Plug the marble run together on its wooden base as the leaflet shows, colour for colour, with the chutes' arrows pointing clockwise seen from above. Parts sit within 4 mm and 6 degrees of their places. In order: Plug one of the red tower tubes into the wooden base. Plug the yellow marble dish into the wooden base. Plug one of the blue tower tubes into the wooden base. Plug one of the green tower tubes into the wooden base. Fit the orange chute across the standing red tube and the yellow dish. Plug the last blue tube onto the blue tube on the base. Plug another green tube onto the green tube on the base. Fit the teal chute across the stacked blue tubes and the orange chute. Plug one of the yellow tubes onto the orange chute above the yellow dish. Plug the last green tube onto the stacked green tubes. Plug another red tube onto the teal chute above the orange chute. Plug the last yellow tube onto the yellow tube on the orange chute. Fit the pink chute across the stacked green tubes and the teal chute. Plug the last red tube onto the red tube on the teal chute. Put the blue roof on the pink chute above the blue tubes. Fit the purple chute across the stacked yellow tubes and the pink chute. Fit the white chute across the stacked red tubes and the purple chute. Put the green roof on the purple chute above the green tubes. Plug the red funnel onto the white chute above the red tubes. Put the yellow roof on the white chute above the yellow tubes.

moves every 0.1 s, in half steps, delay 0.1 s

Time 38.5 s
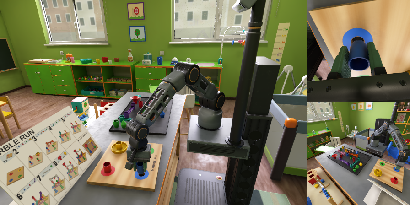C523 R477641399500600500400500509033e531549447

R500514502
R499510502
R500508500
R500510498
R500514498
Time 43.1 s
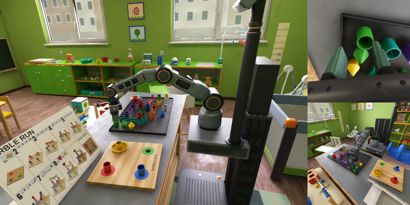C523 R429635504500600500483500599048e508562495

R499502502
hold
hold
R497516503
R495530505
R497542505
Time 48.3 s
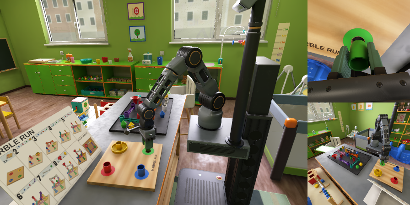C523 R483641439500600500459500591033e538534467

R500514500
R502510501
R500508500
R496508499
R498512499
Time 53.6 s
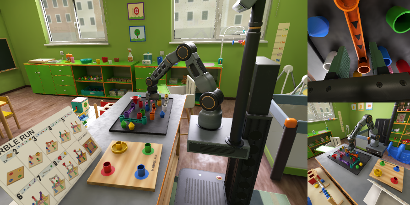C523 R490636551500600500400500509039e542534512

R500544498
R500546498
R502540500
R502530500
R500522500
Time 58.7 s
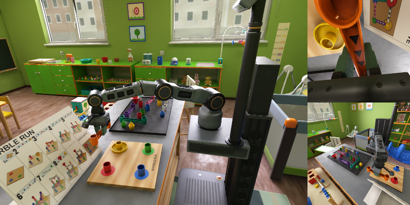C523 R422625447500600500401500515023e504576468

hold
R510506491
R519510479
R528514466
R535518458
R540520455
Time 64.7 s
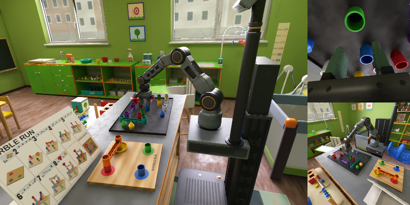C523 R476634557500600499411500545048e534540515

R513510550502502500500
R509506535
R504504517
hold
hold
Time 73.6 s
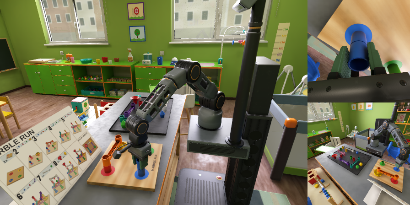C523 R477636399500600500427500568033e532547448

hold
hold
R500502500500500500515
hold
hold
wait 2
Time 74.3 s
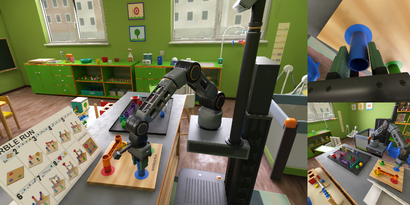C523 R477636399500600500427500568040e532547448

hold
hold
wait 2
R500480500
R501458506
R504444530498502500500
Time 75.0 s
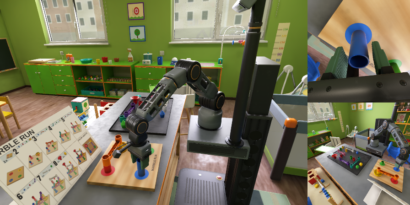C523 R477633399500600500427500568048e533547448

R505446561500504500500
R508462587500504500500
R512484602500504500500
R514496610500506500500
R512502611502506500500
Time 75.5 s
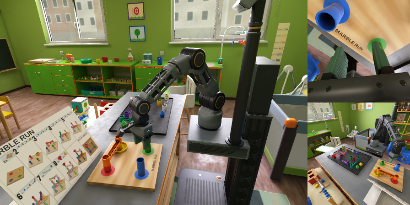C523 R479623420500600499429500571048e540535460

R512506611502506500500
R512510611500506500500
R512510611500506500500
R512510611502506500500
R512510611502504500500
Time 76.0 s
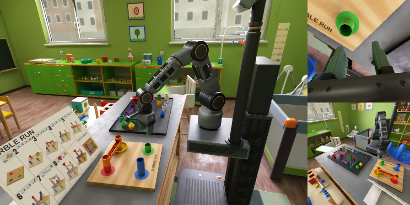C523 R482624450500600499434501575048e546528474

R512510611502504500500
R512508611502506501500
R512508611502506501500
R512510611500506500500
R510510611500506500500
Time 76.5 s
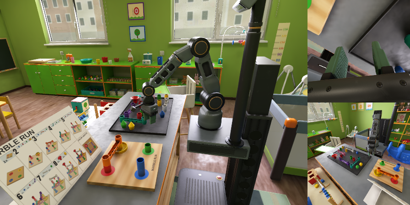C523 R486626477500600500437500578048e551525484

R512510611502506500500
R512510611502506500500
R510510611502506500500
R510510613502506500500
R510510613502504500500
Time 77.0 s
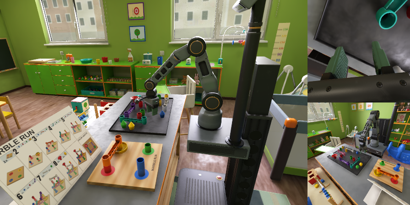C523 R489628510500600499442501581048e552525492

R512510612502504500500
R512510612502506500500
R512510611502506500500
R510510611502506501500
R510510613500506502500
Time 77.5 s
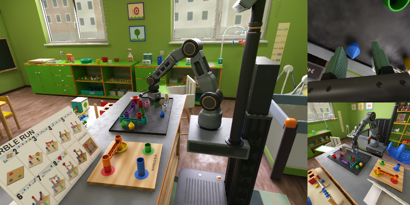C523 R493630540500600500446501584048e548528504

R510510613500506500500
R510512613502506500500
R512512612502504500500
R512510612502504500500
R512510612502506500500
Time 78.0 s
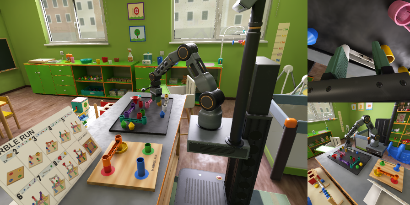C523 R496632570500600499450501587048e545535519

R512510611502506500500
R512510611500506500500
R512512611500506500500
R511512609502506500500
R510510603
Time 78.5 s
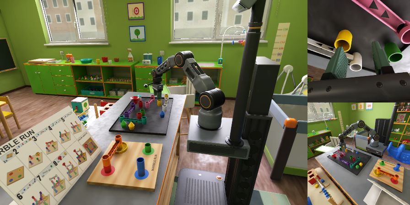C523 R500634600500600499456501590048e542549536

R509510591502504501500
R507508575500504502500
R506506554500502500500
R503506534
R500504516
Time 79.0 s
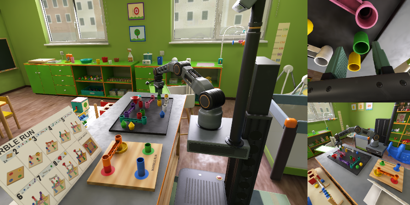C523 R502635621500600499458501591048e542567549

hold
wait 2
R500502500
R500504500
R503514497
R505528495
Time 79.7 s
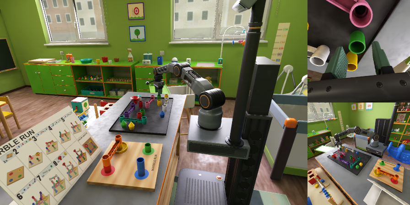C523 R502636622500600500458500591048e542570550

R503540497
R501546498
R500540500
R500528500
R500516500
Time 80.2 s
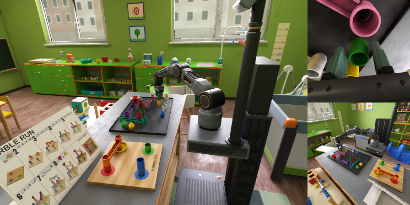C523 R503645621500600500458500591048e541572551

hold
hold
R500502500500500500460
R500502500500500500460
R500502500500500500460
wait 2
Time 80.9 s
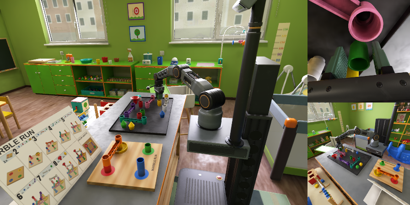C523 R503647621500600500458500591045e541573551

R500502500500500500460
hold
hold
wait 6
R502480500
R501456496
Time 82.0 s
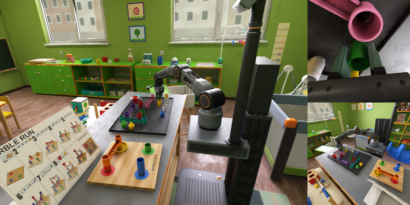C523 R503646621500600500458500591032e541573551

R498432484
R495424466
R491436434
R489458408
R487476394
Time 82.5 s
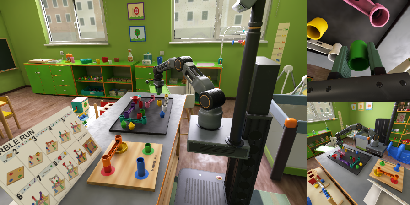C523 R501629611500600500458500591032e543558544

R488488389
R488496389
R488500389
R486500390
R486500390
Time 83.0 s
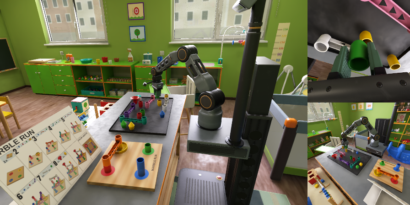C523 R499626584500600500458500591032e545539525

R486502390
R486502390
R486502390
R488500389
R486500390
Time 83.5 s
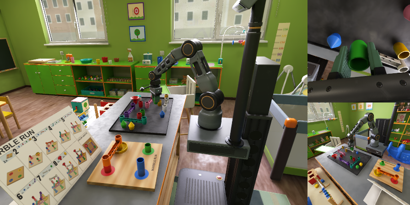C523 R495626551500600500458500591032e549530509

R486502388
R486502390
R486502390
R486500390
R486502388
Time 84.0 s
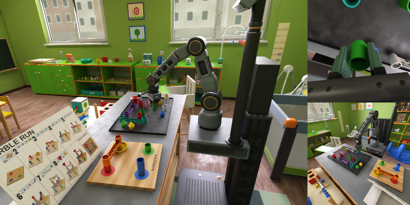C523 R492626523500600501458499591032e553525497

R486502390
R484502390
R486500388
R486500388
R486502388
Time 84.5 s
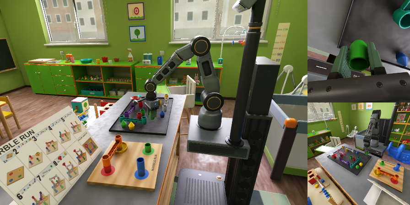C523 R489625493500600501458499591032e555524488

R486504388
R486504388
R484504389
R484506390
R487508394
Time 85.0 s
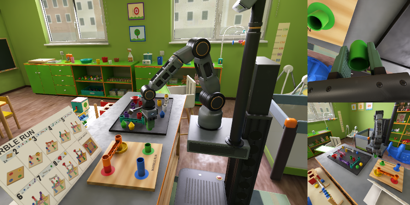C523 R486626463500600501458499591032e550526480

R489512408
R489516426
R491520451498502499500
R495522472
R497514488500500500500
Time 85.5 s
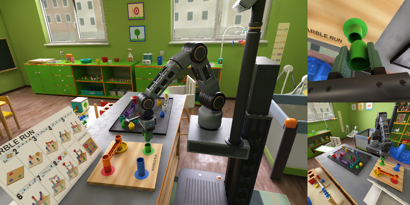C523 R483629440500600500459500591032e544530471

hold
R500502500
hold
R500504500
R501508498
R503512495
R501514496
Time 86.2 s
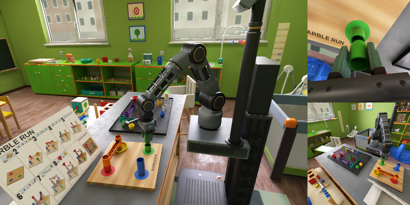C523 R483631439500600500459500591032e543531469

R500514498
R500516500
R500518500
R500518500
R500518500
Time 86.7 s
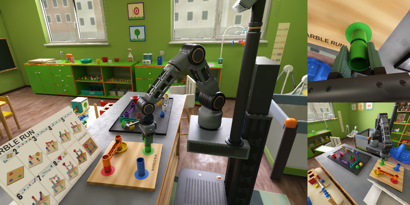C523 R483634439500600500458500591032e541532468

hold
hold
hold
R500502500500500500516
hold
hold
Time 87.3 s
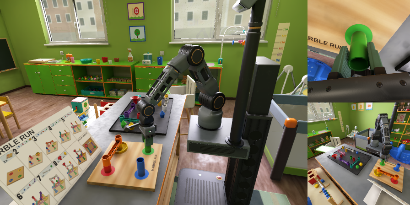C523 R483636439500600500458500591032e540533468

hold
hold
hold
R500480500500500500491
R499456504
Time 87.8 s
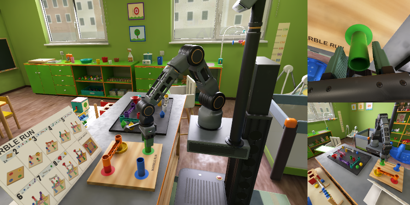C523 R483636439500600500458500591048e540533468

R494436518500504500500
R485430537500508500500
R472452567500514500500
R462482592500520500500
R456506602500522500500
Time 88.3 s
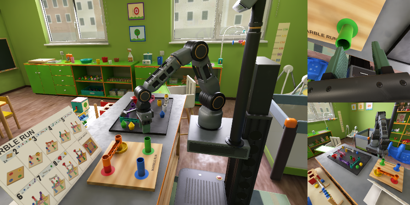C523 R479621450500600500466500594043e546528474

R458516604500522500500
R458524604502522500500
R458526604502522500500
R458528602500522500500
R458528602500522502500
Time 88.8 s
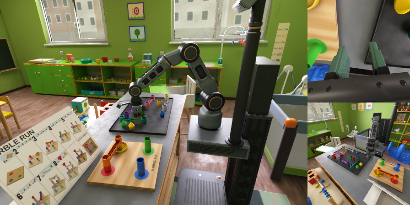C523 R467625478500600499487501599039e539531482

R458528604502522501500
R458528602502522501500
R459528599500522500500
R461528597500520500500
R466524585502518501500
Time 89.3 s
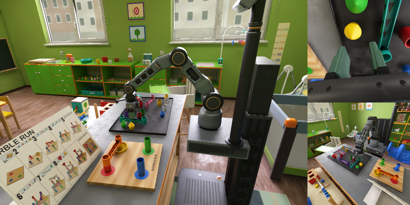C523 R457631502500600499505501600039e528538493

R472520569502514501500
R479514549500508500500
R486512533
R494508516
R497504505502500501500
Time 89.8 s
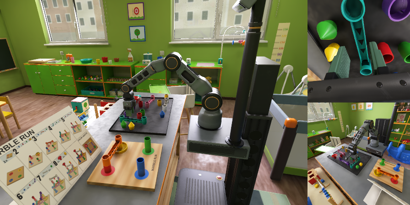C523 R450635520500600499516501599039e521546501

R500502500
hold
R500504500
R500512500
R499524502
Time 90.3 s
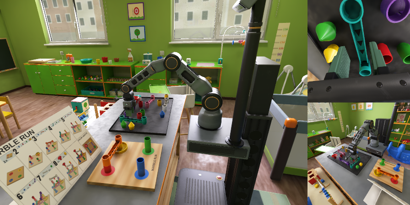C523 R450635520500600500516500599039e521546501

R499536502
R500542502
R500542500
R500540500
R500530500
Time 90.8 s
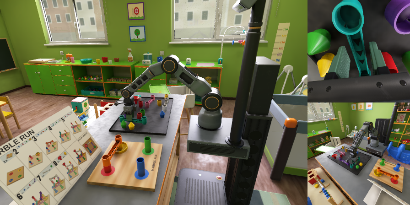C523 R450645520500600500516500599039e518550502

R500522500
R500512500
hold
hold
R500502500500502500461
hold
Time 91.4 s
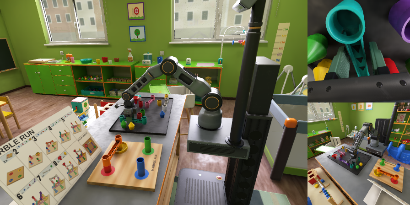C523 R450649520500600500516500599039e516552502

hold
hold
hold
hold
hold
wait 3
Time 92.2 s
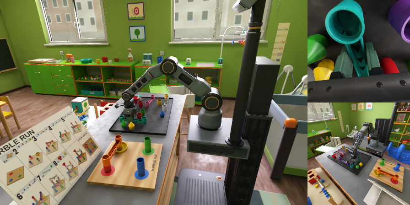C523 R450649520500600500517500599027e516552502

hold
hold
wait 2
R500480500
R500458498500498500500
R500438492500490500500
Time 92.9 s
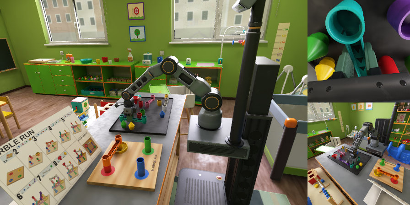C523 R450647520500600500517500599023e517551502

R497430482500480500500
R496438468500466500500
R495456456500452500500
R495470448500446500500
R496474443500444498500
